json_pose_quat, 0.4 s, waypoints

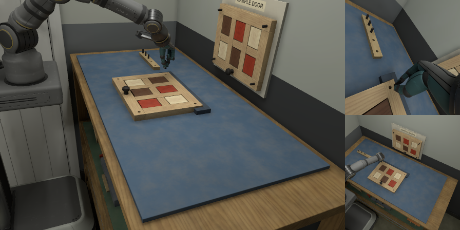R 585 -102 74, 0 0 -100, 86 51 0, 0, tips 13 28 104, 14 44 105, 5 36 58. Base. Camera 154 -1141 482, 36 79 -49, 92 -38 6
{"arm": {"position": [0.585, -0.102, 0.074], "rotation": [0.001, 0.497, 0.868, 0.000], "gripper": 0.000, "thumb": [0.013, 0.028, 0.104], "index": [0.014, 0.044, 0.105], "middle": [0.005, 0.036, 0.058]}, "base": [0.000, 0.000, 0.000]}

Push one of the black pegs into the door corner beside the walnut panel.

{"arm": {"position": [0.585, -0.102, 0.078], "rotation": [0.003, 0.497, 0.868, 0.000], "thumb": [0.014, 0.032, 0.103], "index": [0.014, 0.040, 0.104], "middle": [0.005, 0.037, 0.057]}}
